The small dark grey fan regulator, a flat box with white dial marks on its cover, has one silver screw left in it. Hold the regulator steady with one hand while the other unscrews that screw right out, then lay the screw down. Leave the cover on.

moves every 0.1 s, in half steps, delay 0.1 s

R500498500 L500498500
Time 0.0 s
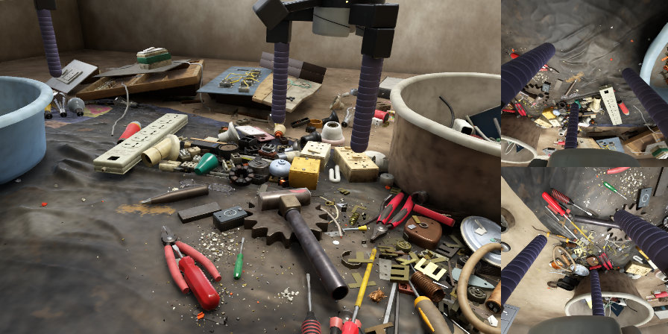C525 R524534353500600500407500536116e505395291 L415528380500600500407500536116e384386328

R500496500
Re498506498 Le498506498
Re497512492 L498496498e495512492
Re497516488 Le491516487
Re497518486 L500496500e489518487
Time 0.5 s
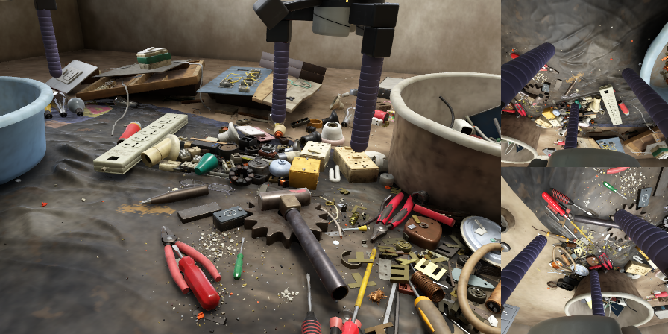C525 R524534353500600500407500536116e505396290 L415528380500600500407500536116e383387327

Re495520486 Le489522485
Re495522484 Le489524483
Re495522486 L500498500e489524485
Re495520488 Le491522487
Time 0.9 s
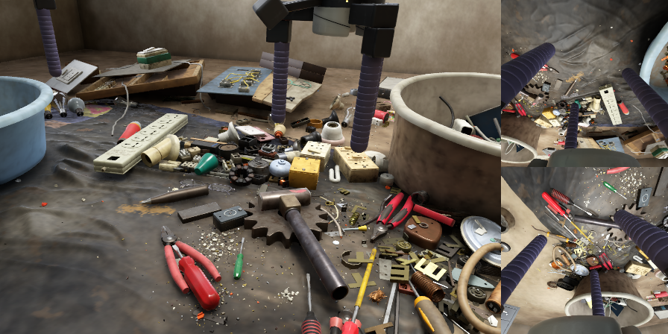C525 R524534353500600500407500536116e504400286 L415527380500600500407500535116e381391323

R500498500e497518492 L500500500e495518492
Re498514496 Le496514496
R500500500
hold
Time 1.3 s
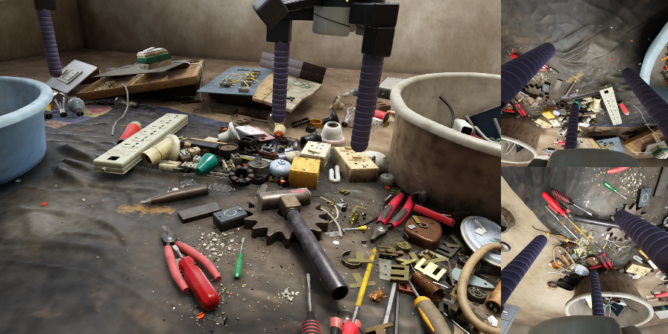C525 R524534353500600500407500536116e503403284 L415528380500600500407500536116e379395320

hold
hold
hold
R498500496504504502500 L510508497502506500497
R497504492508508505490 L526520496504512502486
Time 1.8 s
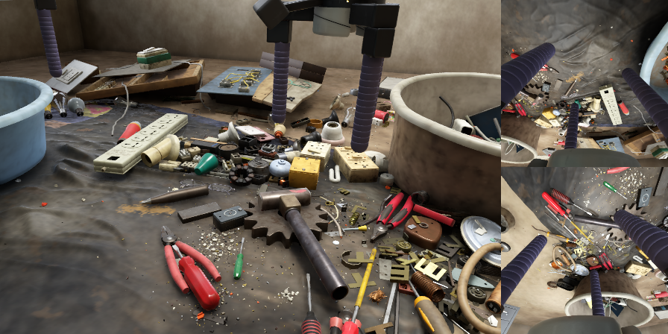C525 R524534353500600500407500536116e503403284 L415528381500600500407500536116e379395320

R497510488511516509500 L545536496508520505500
R495516486515522511484 L561550493510530505491
R495518484519524514500 L571554492512534505500
R495516484519522514500 L567550494510530505500
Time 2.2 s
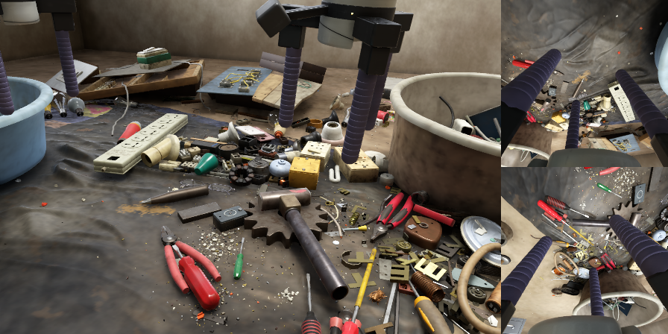C525 R524537350494599508412491546098e507402279 L425536380497600505413495550093e388399322

R497508490511514507500 L541530495506518503500e531526511
R498502496504504502500 L512510497e490510519
Le472502526
Le470504527
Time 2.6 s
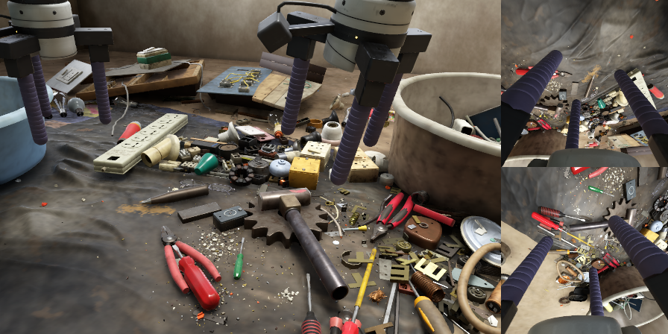C525 R523539348489598518418481554098e513403274 L434543379496599510422490561093e394404325

Le470506527
Le470508527
Le470508527
R498500498504504502492 L510508499502506502489e490514523
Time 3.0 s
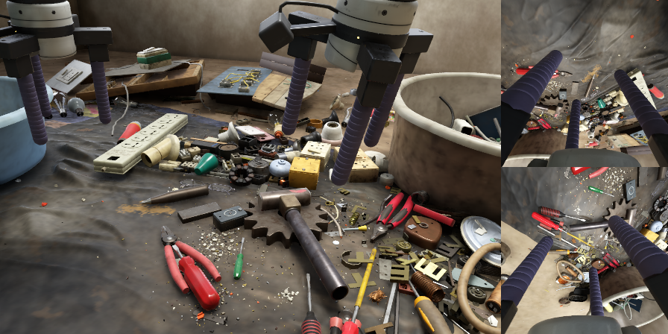C525 R523539348489598518418481554098e513403273 L434543379496599510422491561093e387405331

R497508490511514507500 L541532495508520505500e537530513
R497516484517524512484 L567552494512530505479e574542504
R496516482519526516500 L575560492511534507500e587548495
R496516482521526516492 L577558493511536507490
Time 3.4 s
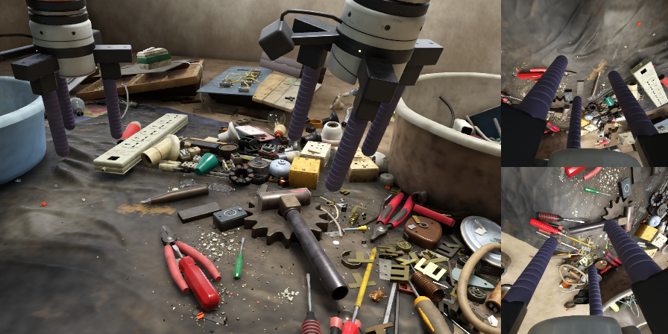C525 R523541346486595527425473560082e518403269 L442549378494599515431485570072e395410332

R498516480521526514500 L577560493512536505500e570558500
R498514482521524514492 L577558493512536505489e551564516
R498516482521526514500 L577558491512536505500e540570526
R498518482521528516492 L579558493512536505493e536576527
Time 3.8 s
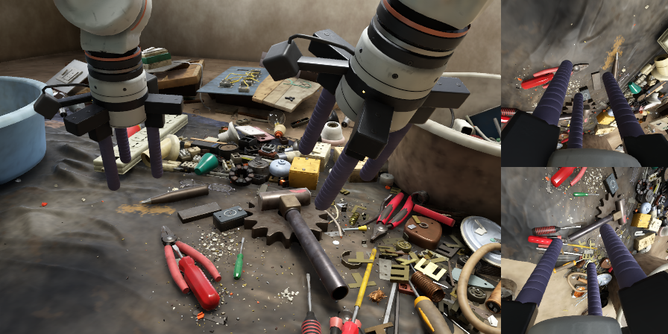C525 R522545342483588544441455567066e532409256 L459563376494597524453476585050e409423333

R500514482521526516500 L581556493512536505500e532582529
R500514480519524514492 L581552491514536505496e524586530
R498514480519524514500 L581546491514536503500e518590530
R500516480521526514492 L583544493512534503496e516596525
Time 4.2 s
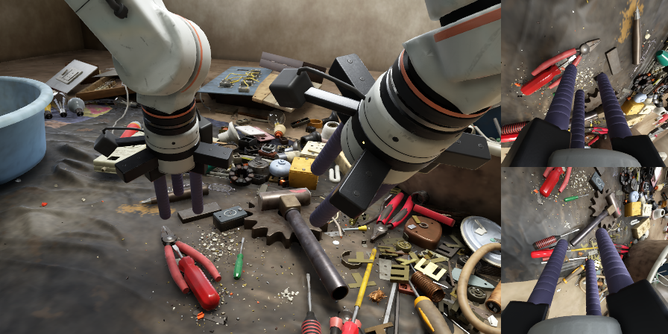C525 R522549338483578560462439569050e547422240 L476575374497594533479467592039e416441340

R500516482521526514500e543588425 L581542493512532505500e514602521
R502514482519526514493 L571536492512530505500e513600515
R502512482519524514500 L552526496508522503500e503576510
R499510484517522512500e517578441 L530514501506514501500e498546504
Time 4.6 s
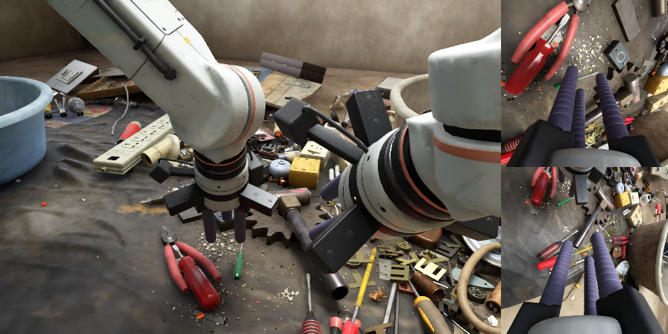C525 R522553334489567574483426564034e556441223 L493585372501592540503460591035e418462344

R499508488511516507500e507548470 L512504501e500520504
R499504492506508505500e503526484
Re501514494 L500498500500500498500
R500498500502502500497
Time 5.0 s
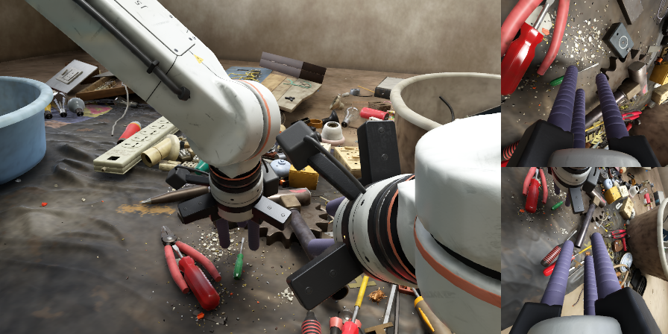C525 R522555331494559581495419559035e558452214 L497587373503591542509457590035e418468345

hold
hold
hold
hold
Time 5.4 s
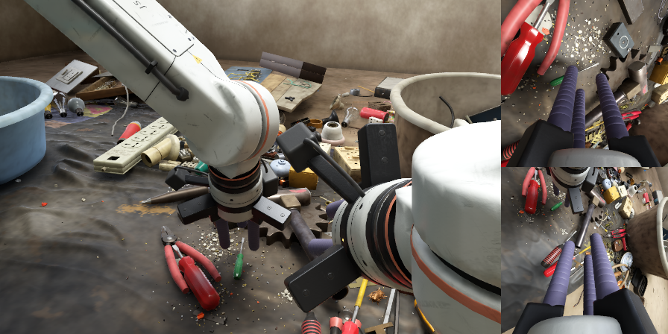C525 R522555331494558581496419558032e558453213 L497587372504591542508458590035e418468345

hold
hold
R500496498 L500496500
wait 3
R500496500 L500506500500500500496
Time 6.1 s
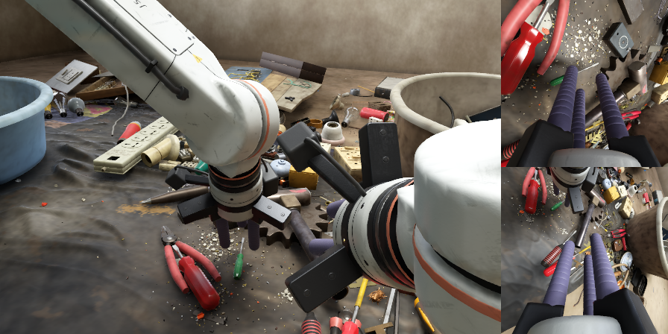C525 R522555331494558581496419558032e558453213 L497587372504591542508458590035e418467345

L498518502500500500492e493530507
L498528502e489546513
L500532502e487548509
L500522500e494532503
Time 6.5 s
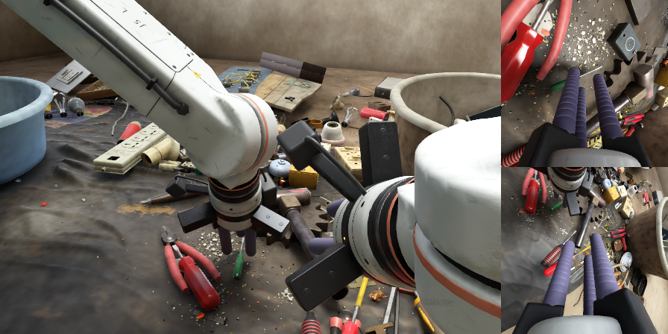C525 R522555331494558581496419558032e558453213 L497593373504591542508458590027e417475347

L498512500500502498484e498520504
L500504500e502508500
L500504500500500500500e504506496
Le504506496
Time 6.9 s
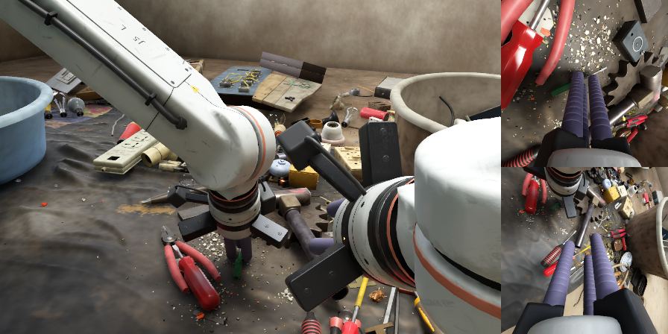C525 R522554331494558581496419558032e558453213 L497594373504591542509458590012e416477347

hold
hold
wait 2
L500492498
L498478500
